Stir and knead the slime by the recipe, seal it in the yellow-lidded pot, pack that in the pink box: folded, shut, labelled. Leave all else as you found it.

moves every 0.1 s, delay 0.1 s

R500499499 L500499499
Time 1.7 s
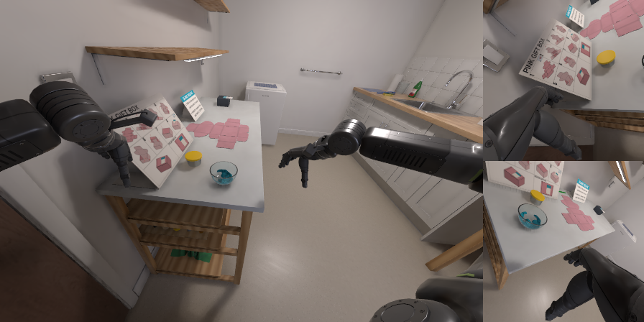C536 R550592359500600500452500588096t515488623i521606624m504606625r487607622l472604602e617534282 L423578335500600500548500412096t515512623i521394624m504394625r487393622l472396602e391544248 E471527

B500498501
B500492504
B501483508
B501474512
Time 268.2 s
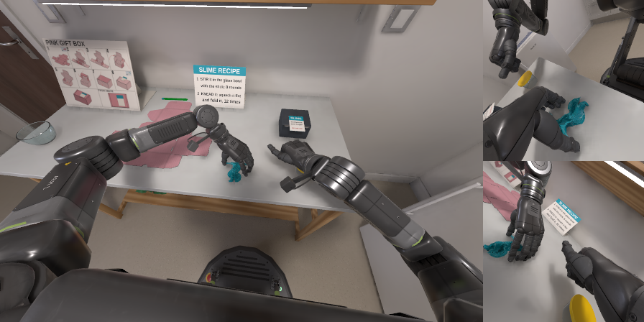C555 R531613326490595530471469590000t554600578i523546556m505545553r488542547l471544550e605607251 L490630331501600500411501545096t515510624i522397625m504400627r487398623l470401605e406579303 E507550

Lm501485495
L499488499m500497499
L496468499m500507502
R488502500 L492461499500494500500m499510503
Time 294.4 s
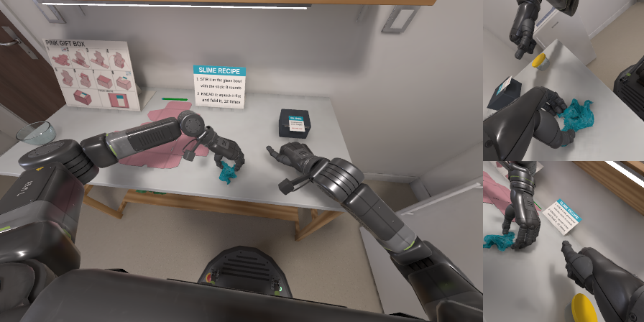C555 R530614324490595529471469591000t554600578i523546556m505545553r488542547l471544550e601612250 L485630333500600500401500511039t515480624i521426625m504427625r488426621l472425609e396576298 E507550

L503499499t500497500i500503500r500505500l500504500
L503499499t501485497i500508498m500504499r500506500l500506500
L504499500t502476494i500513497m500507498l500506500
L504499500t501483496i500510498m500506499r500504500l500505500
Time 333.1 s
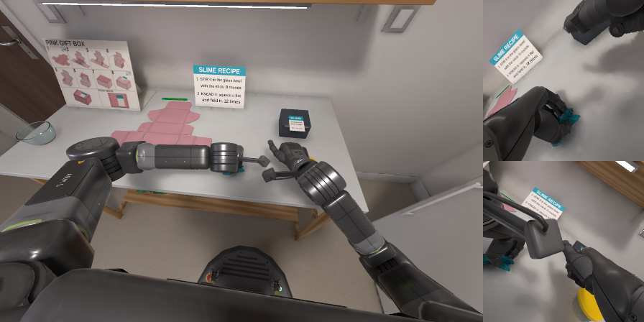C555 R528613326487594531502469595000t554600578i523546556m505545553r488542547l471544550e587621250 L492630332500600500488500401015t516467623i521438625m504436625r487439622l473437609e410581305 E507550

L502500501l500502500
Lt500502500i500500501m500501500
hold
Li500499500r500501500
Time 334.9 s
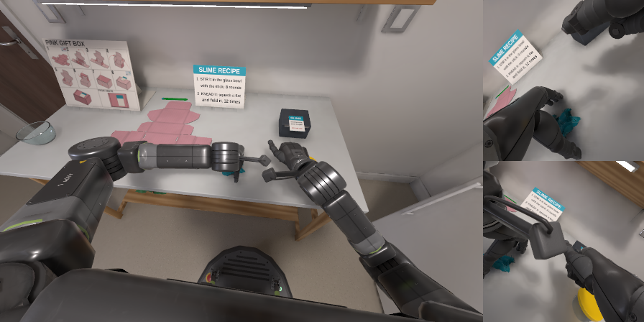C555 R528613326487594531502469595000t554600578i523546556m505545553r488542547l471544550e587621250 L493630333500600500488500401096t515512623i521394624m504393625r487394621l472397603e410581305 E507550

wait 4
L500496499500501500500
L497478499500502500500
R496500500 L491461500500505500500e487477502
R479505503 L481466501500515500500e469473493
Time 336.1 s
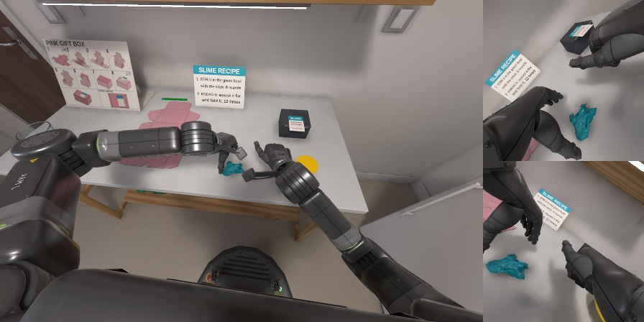C555 R511619329488594530502469595000t554600578i523546556m505545553r488542547l471544550e571624255 L480617334499600500451500413096t515512623i521394624m504394625r487394621l472397603e388568294 E507550

R450516509 L462494503499533500500
R452517509 L463494504500533500500
R457518508 L464495504500532499500
R471523505 L463494504500532499500
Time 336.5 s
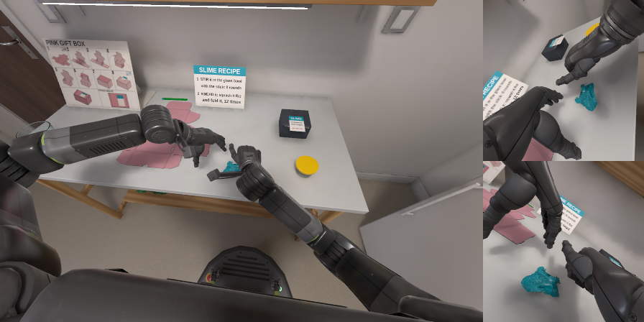C555 R491626333488595530502470595000t554600578i523546556m505545553r488542547l471544550e555625259 L464615335499600500417499444096t515512623i521394624m504394625r487394621l472397603e376561283 E507550

R487528502e495503494 L464494503500532500500
R498526500e504503493 L477496501500522500500
R501518499
R501513499 L501499499500502500500
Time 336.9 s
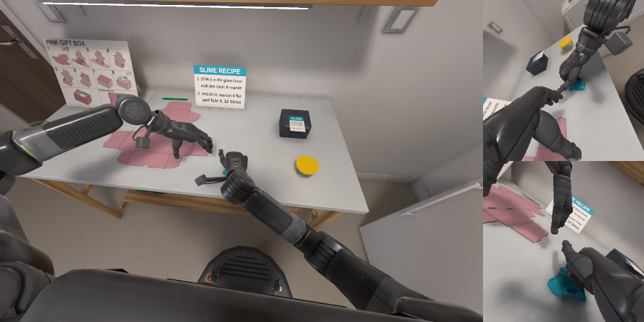C555 R485637334488595530502469595000t554600578i523546556m505545553r488542547l471544550e555626257 L453614337500600500403500477096t515512623i521394624m504394625r487394621l472397603e374561279 E507550

R501512499
R501513499
R501514499
R502513498
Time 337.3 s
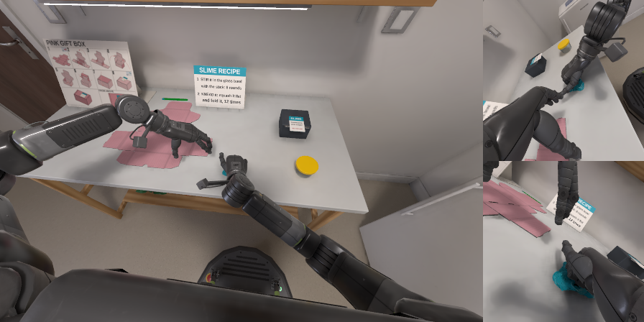C554 R485640335488594532502468595000t554600578i523546556m505544553r488542547l471544550e555626256 L452614337500600500403500478096t515512623i521394624m504394625r487394621l472397603e374561280 E507550

R502513498
hold
R502510499
R503491499
R505469499e498495511
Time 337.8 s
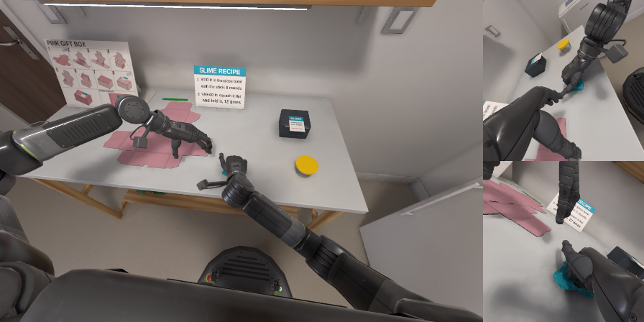C554 R485640335488594532501468595000t554600578i523546556m505545553r488542547l471544550e555626256 L452614337500600500403500478096t515512623i521394624m504394625r487394621l472397603e374561280 E507550

R515455499e505493514
R527456496
R541466494
R549470494e534495501
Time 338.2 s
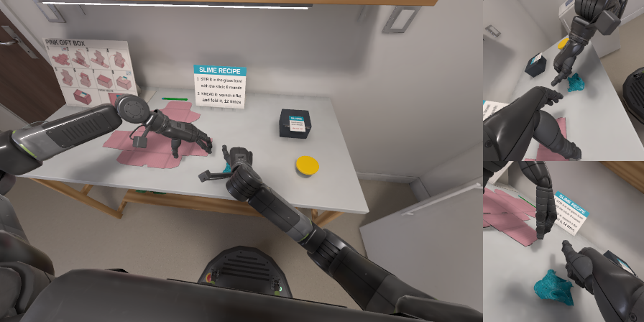C555 R493624333488594531502469595000t554600578i523546556m505545553r488542547l471544550e560624259 L453614337500600500403500478096t515512623i521394624m504394625r487394621l472397603e374561279 E507550

R553474494e543491503
R551475495e541489502
R534483496e526493500
hold
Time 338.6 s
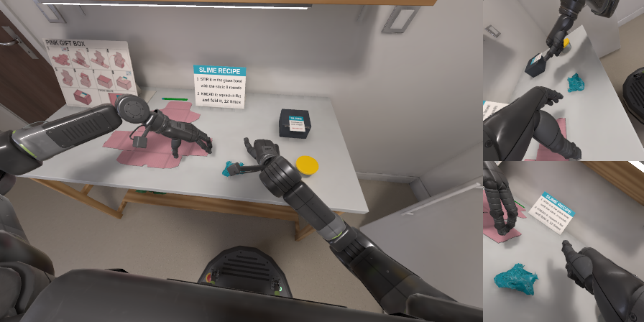C555 R513614331488594531502469595000t554600578i523546556m505545553r488542547l471544550e575621259 L452614337500600500403500478096t515512623i521394624m504394625r487394621l472397603e374561279 E507550

R501499499
hold
hold
L501499499
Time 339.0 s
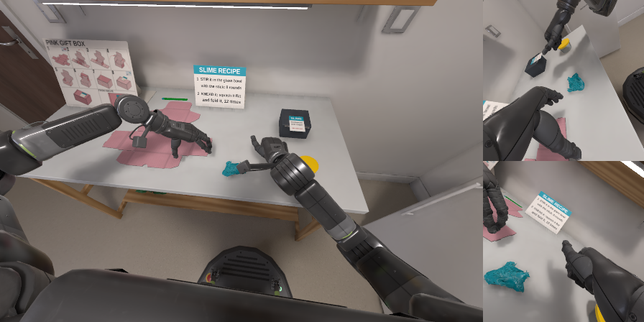C555 R514613331488594531502469595000t554600578i523546556m505545553r488542547l471544550e576621260 L452614337500600500403500478096t515512623i521394624m504394625r487394621l472397603e374561279 E507550

R502500499 L502499499
R502500499
L502499499
hold
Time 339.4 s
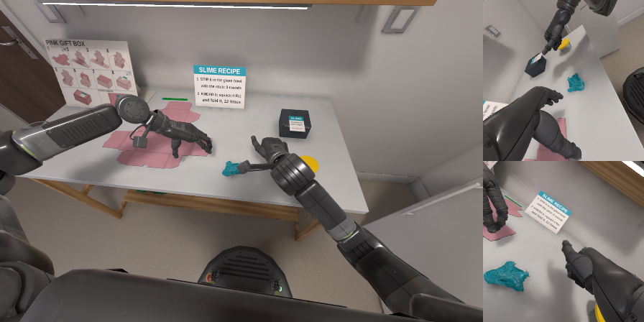C555 R514614331488594531502469595000t554600578i523546556m505545553r488542547l471544550e576621259 L453614337500600500403500478096t515512623i521394624m504394625r487394621l472397603e374561280 E507550

L501499499
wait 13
R505499497500489500500 L523502492500504500500t500499501i500502501m500502500r500502500l499500500
R509499493500477500500 L545505486500508500500t500504498i500497498m500496498r500496498l500496497
R513499491500472500500 L557506482500510501500t500505498i500496498m500495498r500495498e524506530
R513499491500471501500 L555506483500510501500l500496498e526505529
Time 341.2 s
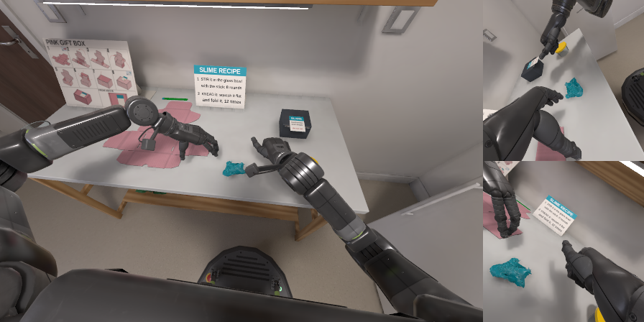C555 R516614329483595527482470594000t554600578i523546556m505545553r488542547l471544550e588617256 L464615333500600500401500485096t515513622i521394624m504393624r487393621l472397603e381563287 E507550

R511499492500471501500 L542512487500508500500l500497498e522508522
R510498492500471501500 L527519491500505499500i500499499e517511514
R509498491499472501500 L512526495l500497498
R510498491499472501500 L504527497
